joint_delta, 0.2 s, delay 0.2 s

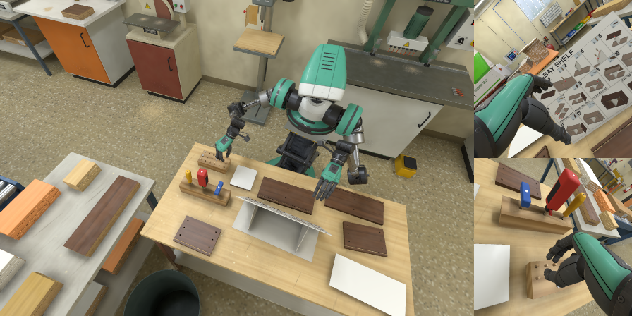R joints 54 50 -23 113 39 -99 49, 562 -296 131, 1 4 -100, 94 -34 -1, 18, tips 15 30 124, 24 63 126, 6 64 125, -10 40 67, -21 38 60. L joints 59 33 -13 125 29 -103 28, 555 219 261, 34 0 -94, -94 0 -34, 96, tips 15 12 123, 21 -106 124, 4 -106 125, -13 -107 122, -28 -104 102. Torso joints 175. Base. Camera 1233 171 1209, -52 -30 -80, -53 85 3

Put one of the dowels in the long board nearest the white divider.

R477486458507439504539492t501506498i500495499m500495499r500500499l500500499 L499500501500501501500500 B500500500
